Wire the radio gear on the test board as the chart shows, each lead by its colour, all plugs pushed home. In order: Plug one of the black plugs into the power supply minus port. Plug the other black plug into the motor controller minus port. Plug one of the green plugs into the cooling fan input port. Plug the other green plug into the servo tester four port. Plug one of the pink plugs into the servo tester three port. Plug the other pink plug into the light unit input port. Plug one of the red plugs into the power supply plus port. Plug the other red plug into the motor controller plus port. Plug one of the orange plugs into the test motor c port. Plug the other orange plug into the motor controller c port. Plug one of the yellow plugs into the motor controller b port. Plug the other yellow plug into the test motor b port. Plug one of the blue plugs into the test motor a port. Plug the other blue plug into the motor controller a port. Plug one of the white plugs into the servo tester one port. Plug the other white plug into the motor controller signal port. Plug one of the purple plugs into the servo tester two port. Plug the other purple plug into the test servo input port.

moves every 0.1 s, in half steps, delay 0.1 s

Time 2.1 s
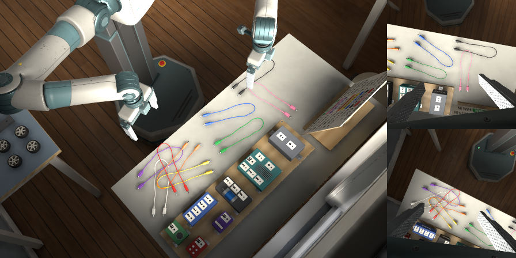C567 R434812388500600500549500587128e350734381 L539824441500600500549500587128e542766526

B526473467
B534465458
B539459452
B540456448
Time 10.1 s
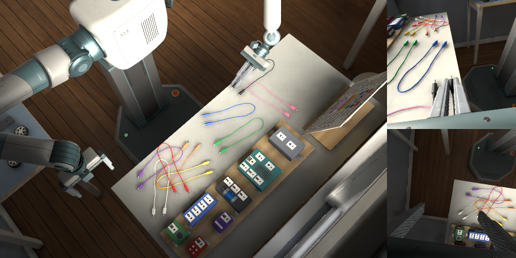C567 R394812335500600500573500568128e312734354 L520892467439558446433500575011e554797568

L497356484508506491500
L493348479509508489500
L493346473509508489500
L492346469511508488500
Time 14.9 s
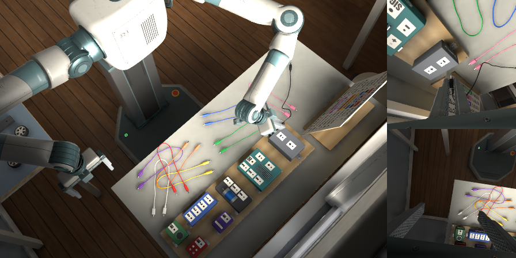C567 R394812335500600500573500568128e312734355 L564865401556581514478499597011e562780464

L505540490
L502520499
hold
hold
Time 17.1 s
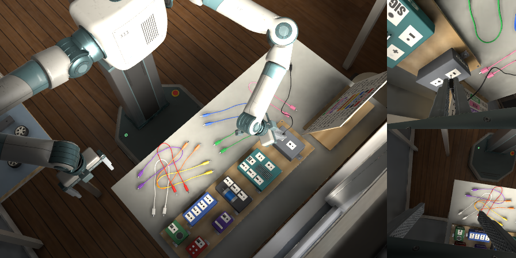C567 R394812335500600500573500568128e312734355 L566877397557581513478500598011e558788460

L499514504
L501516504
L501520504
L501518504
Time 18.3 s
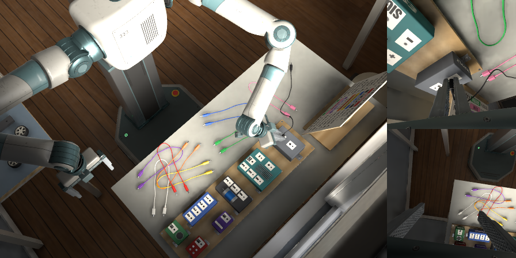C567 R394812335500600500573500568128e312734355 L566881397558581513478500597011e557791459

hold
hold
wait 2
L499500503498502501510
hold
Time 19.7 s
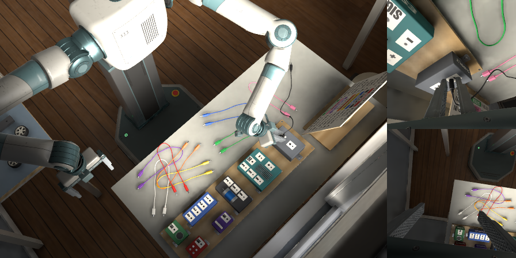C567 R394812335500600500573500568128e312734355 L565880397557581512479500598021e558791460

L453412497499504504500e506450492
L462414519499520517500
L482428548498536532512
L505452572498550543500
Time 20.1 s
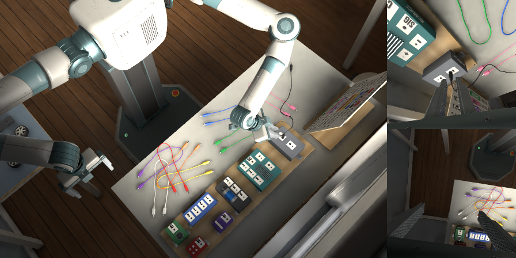C567 R394812335500600500573499568128e312734355 L558867397554584508485500599024e560783461

L519468582500556549500
L527480586505558551500
L528486583509560552500
L528490583513560551500e522476621
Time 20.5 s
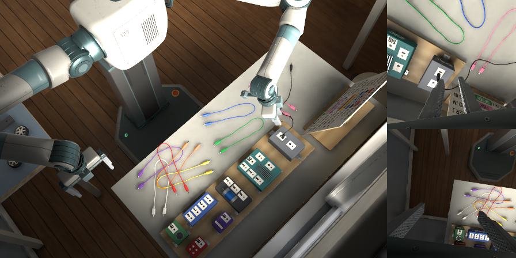C567 R395812336500600500573500568128e312734355 L562861411529596496518499598033e571776487

L530494583515560550500
L531498585520558546500
L531500585524558545500
L531506585529560543500
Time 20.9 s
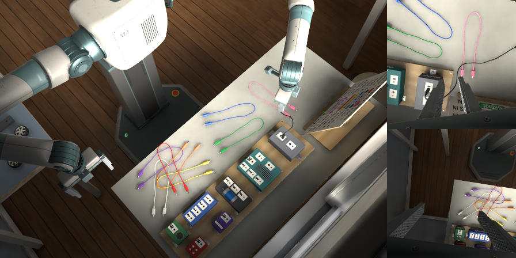C567 R394812335500600500574500568128e312734355 L567861425500600501551499586033e574773506

L531508585532560540500
L531514585536562537500
L529516585538560531500
L529522585543560528500
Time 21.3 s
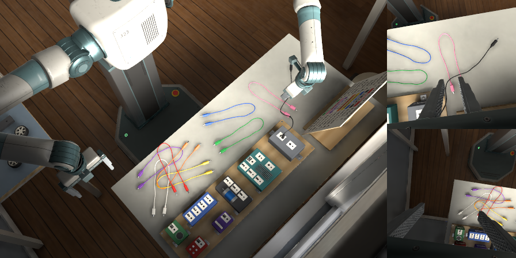C567 R394812335500600500573500568128e312734355 L572863439481595523578500563033e574775506

L529524585546560523500
L531530587549562519500e485526423
L532534588549560515500e484530427
L532542588550560511500e481536432
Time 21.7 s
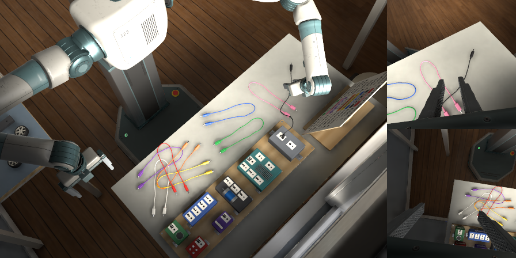C567 R394812335500600500573500568128e312734355 L577867453481582554595501532033e572779496

L531550591549558507500
L528562588543554502500
L526572582535544499500
L517568564525530498500
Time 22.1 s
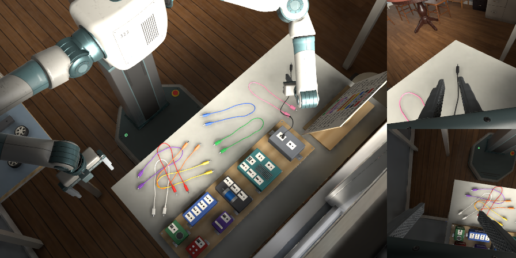C567 R394812335500600500573500568128e312734355 L582877468499564577600501500033e570785487

L510556543514518497500
L506534523
hold
hold
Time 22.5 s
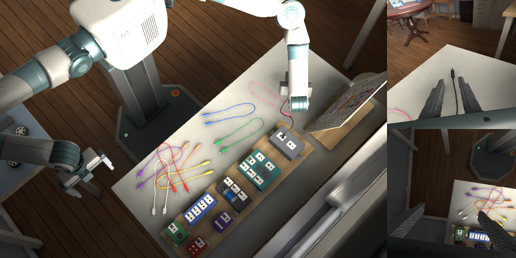C567 R394812335500600500573500568128e312734355 L584886475508557582599500490033e567793485

hold
hold
hold
L502504518498500501493
L503508535
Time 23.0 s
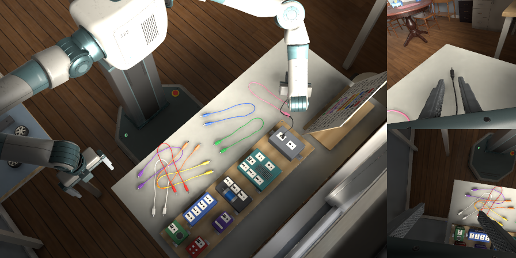C567 R394812335500600500573500568128e312734355 L584886475508557582599500490029e567793485

L505516553500502500500
L508522563500502500500e508502535
L508530563
L508532554
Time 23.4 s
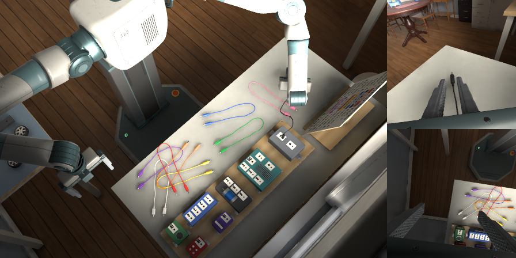C567 R394812335500600500573500568128e312734355 L586889483509557582599500489026e569794490

L505530539498502501500
L503524527
L501514515
hold
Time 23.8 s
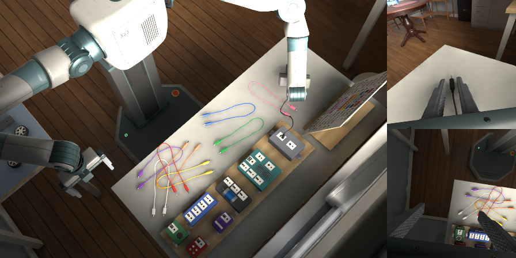C567 R394812335500600500573500568128e312734355 L587894490510558581599500488026e569795495

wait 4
L498500501
hold
hold
L500498500500500500474
hold
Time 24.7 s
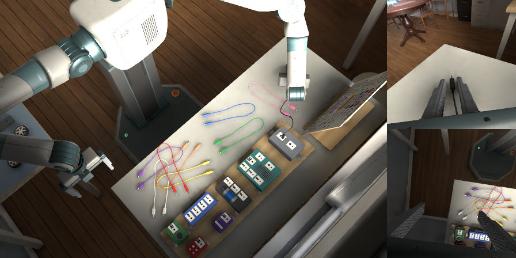C567 R394812335500600500573500568128e312734355 L586895490510558581599500488026e569796495

hold
hold
L498488501497500499500
L497470497494500500500
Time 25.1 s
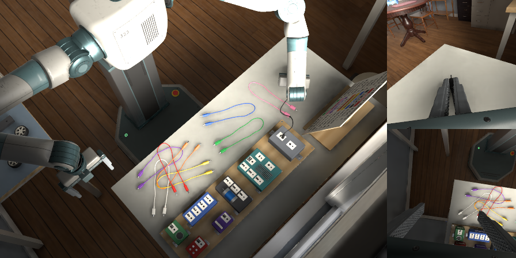C567 R394812335500600500573500568128e312734355 L586894490510558581599500488011e569796495

L487444481485502501500
L475420458476502504500
L462414431468502505500e517426532
L450420407462502506500e513434519
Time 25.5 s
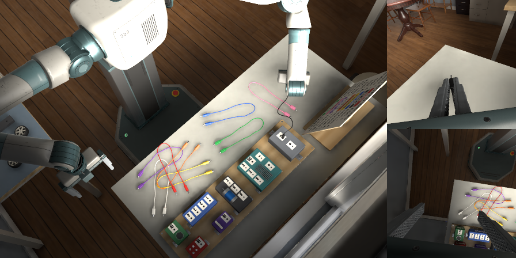C567 R394812335500600500573500568128e312734355 L584885485511566575599500486011e571789500

L441436389460504507500e507450502
L436452378460504507500e503464491
L433464375460504507500e500478481
L432472373459504510500e499482471
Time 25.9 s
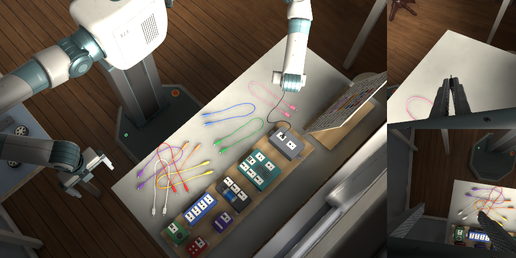C567 R394812335500600500573500568128e312734355 L574875466510581557599499484010e573779502

L433478371459504510500
L435480370456504508500
L437480369456504508500
L441480370454506509500
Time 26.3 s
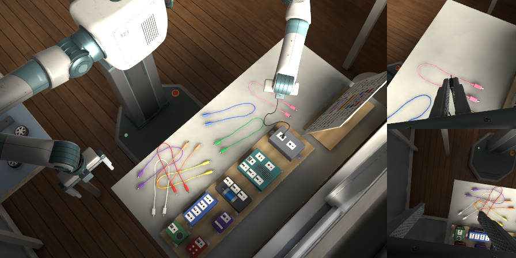C567 R394812335500600500573500568128e312734355 L563871443507593536598500481010e573777498

L446480371451506510500
L450478369449506511500e498502488
L454478370447506512500
L460478370445506512500
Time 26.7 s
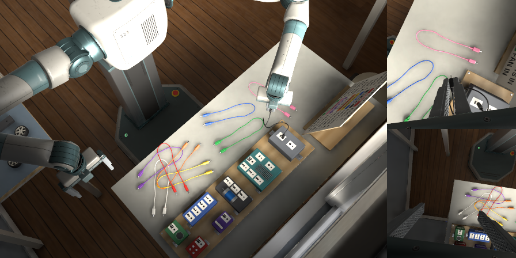C567 R394812335500600500573500568128e312734355 L554868421502600509598500478011e572777495

L465478372442506515500
L472480372440506516500
L477488375438506517500
L479502376438508517500e492554509
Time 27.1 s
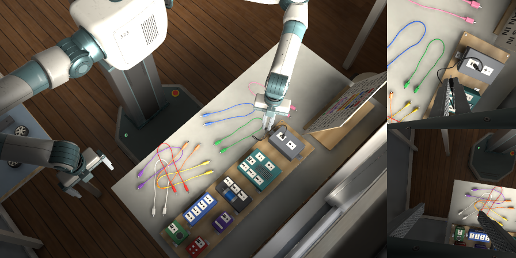C567 R394812335500600500573500568128e312734355 L548864398493597477597501474011e572780495

L483524387444506515500e487570506
L488550407453504512500e483576499
L492566437467502507500e482574496
L495562468479502505500e486554496
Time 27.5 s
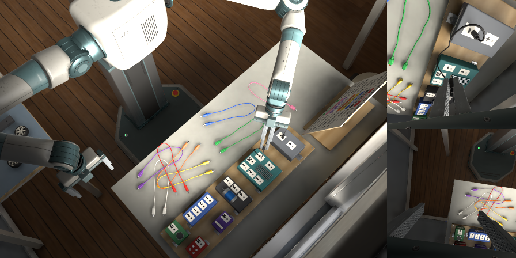C567 R394812335500600500573500568128e312734355 L544869380484585450596501471011e570791496

L500546487e491534497
Le495518497
hold
hold
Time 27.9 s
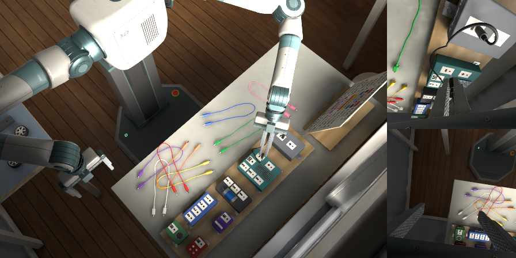C567 R394812335500600500573500568128e312734355 L544876377482581444595500470011e569798495

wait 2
L499502504
L498506507
L498508507
L498510507
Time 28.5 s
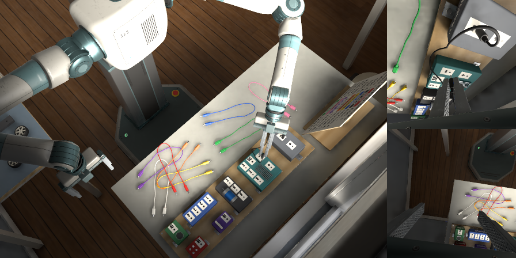C567 R394812335500600500573500568128e312734355 L544877377482581444595500470011e568798495

L499512504
L499514503
L499514503
L499514503
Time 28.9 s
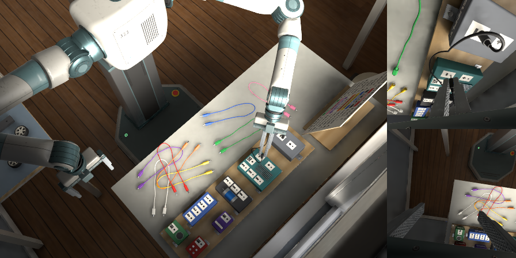C567 R394812335500600500573500568128e312734355 L544879377482581444595500470011e568799496

L499516504
L499518504
L501520504
L501520504
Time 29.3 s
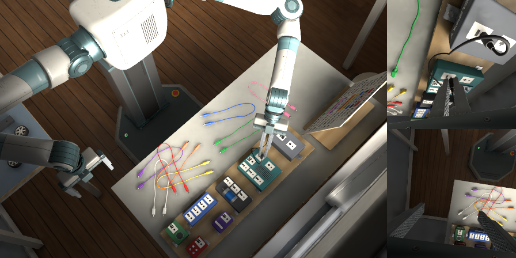C567 R394812335500600500573500568128e312734355 L544881377482581444595500470011e568801496

L501522504
L501526504
L501528504
L502528506
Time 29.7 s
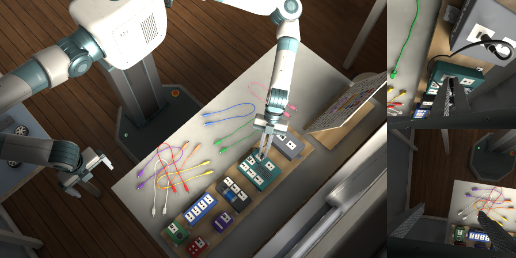C567 R394812335500600500573500568128e312734355 L544882377482580443595500470011e567802496

L500532506
L501500502500500500500
hold
hold
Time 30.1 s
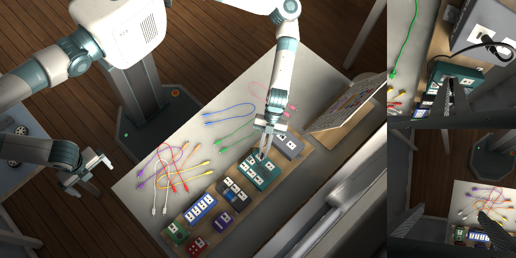C567 R394812335500600500573500568128e312734354 L544882377482579442595500470011e567803496

hold
hold
hold
L501500502500500500511
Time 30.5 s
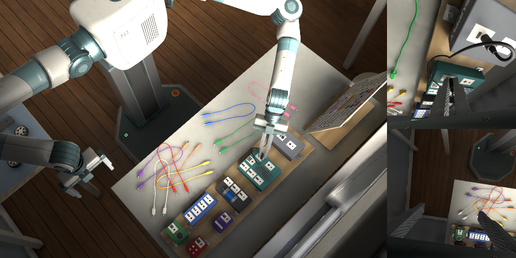C567 R394812335500600500573500568128e312734355 L544882377481580443595500470011e567802496

hold
hold
hold
hold
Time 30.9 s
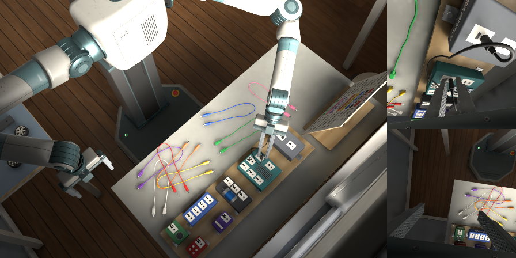C567 R394812335500600500573500568128e312734355 L544883377481580443595500470022e567802496

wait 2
L501496504
L503484509
L505466521
L510438537
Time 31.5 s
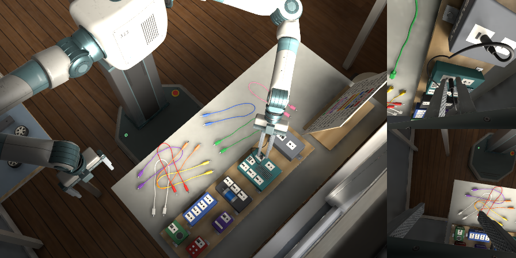C567 R394812335500600500573500568128e312734355 L544882377481580443595500470022e567802496

L513418551502496499500
L504416556514480497500e515462537
L491430554526462495512e508470506
L482448542536446494500
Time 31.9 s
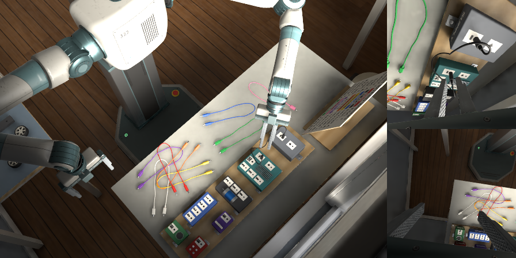C567 R394812335500600500573500568128e312734355 L546871384484581444596500473022e570796504

L477464533541438497500
L475474525542436500500
L472480524544436504500
L472484524542436507500
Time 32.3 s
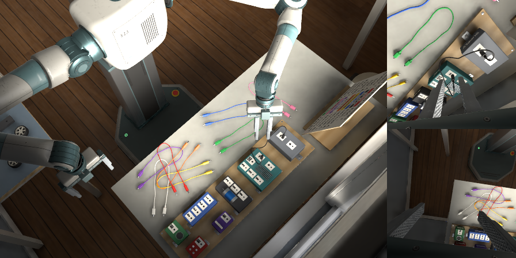C567 R394812335500600500573500568128e312734355 L542863390501592461600501506034e570792497

L470488525544436511500
L470492523541436516500
L467494522541436520500
L467496522537436523500e480498439
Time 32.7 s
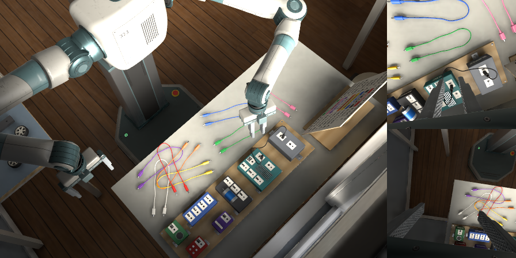C567 R394812335500600500573500568128e312734355 L538861394506599486590501543034e567790482

L469498521534436526500
L472502522531436530500
L470506523528436533500
L470510523524436534500
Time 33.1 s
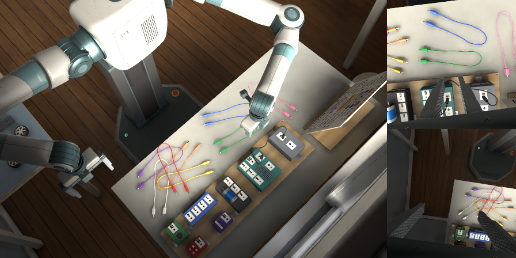C567 R394812335500600500573500568128e312734355 L533861397492599507567501574034e564790474

L470512523521438537500
L472514522517438539500
L472518522514436542500
L472522522510436541500
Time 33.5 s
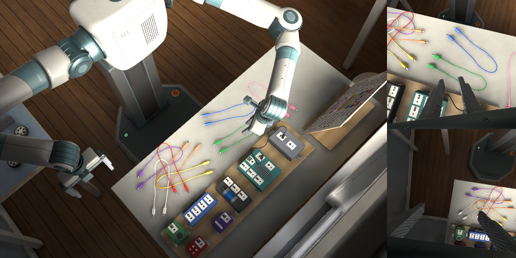C567 R394812335500600500573500568128e312734355 L527863401467594512535500594034e564796477

L469524521504436543500e506552580
L469528521500436542500
L469530521498436543500
L467538520493438542500
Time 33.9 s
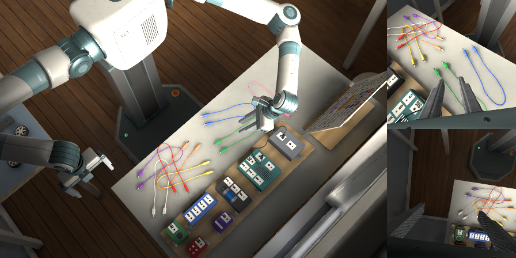C567 R394812335500600500573500568128e312734355 L522868404443582499498500600034e565805490

L463548517489438542500
L461560511487444536500
L462568506487452530500
L466564501490466520500
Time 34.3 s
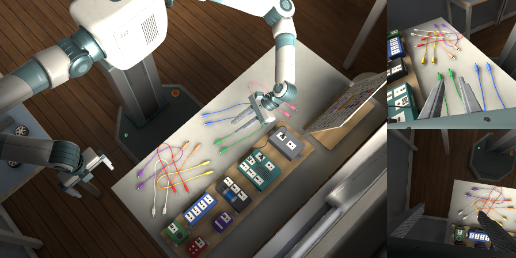C567 R394812335500600500573500568128e312734355 L516876406430566472463500593034e562817509

L474554498493480511500
L484534497
hold
hold
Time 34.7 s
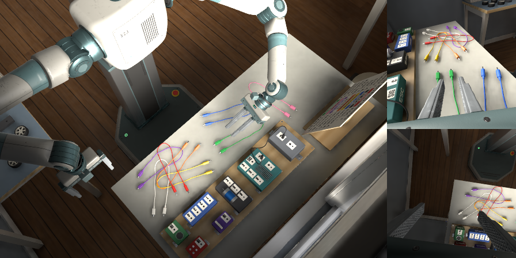C567 R394812335500600500573500568128e312734355 L511885406430558458449500586034e557825517

hold
hold
hold
hold
L488502496500498500492
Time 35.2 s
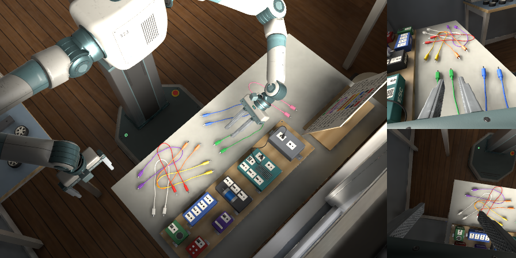C567 R394812335500600500573500568128e312734355 L511886406430558458449500586034e557826517

L474506486
L457514479499496503500
L448520471499496503500
L449528473498496501500e484522472
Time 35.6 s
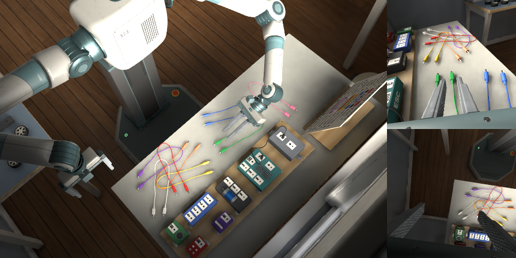C567 R394812335500600500573500568128e312734355 L506888403430557457447500585026e556827515

L456530475500496500500
L467528484
L480524490500498500500
hold
